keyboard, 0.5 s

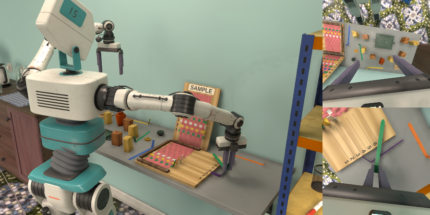R 306 753 1258, -2 99 16, 98 -1 19, 15. L -298 409 1761, 0 100 0, -93 0 38, 128. Base. Camera 816, 0 34 94, 100 1 0

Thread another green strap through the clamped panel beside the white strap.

R> a22 r1 w9 k1 q35 x5
